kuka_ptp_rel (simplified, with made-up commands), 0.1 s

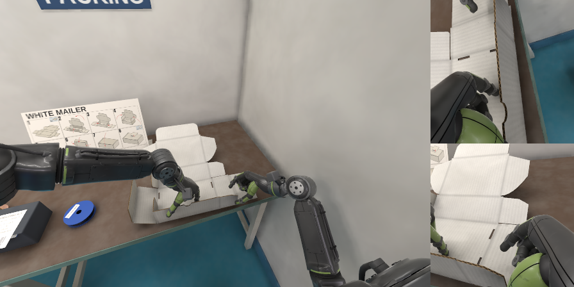R joints -4 12 18 122 55 -80 19, 407 -203 909, 5 72 -70, 100 -7 0, 34, tips 15 13 124, 15 81 126, 6 44 74, -10 40 66, -21 39 60. L joints 98 10 -120 91 96 -47 10, 424 -19 886, -15 35 -93, -35 86 38, 69, tips 18 11 123, 15 -103 124, 6 -43 74, -10 -40 66, -21 -39 59. Torso joints 448. Base. Head -18 40. Camera 99 -29 1428, 73 -24 -64, -31 -95 0

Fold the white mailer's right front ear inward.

R: PTP_REL {A1 2.08, A2 0.22, A3 -0.34, A4 -3.30, A5 1.26, A6 0.45, A7 -0.71}
R: GRIP(38.0)
L: GRIP(53.6)
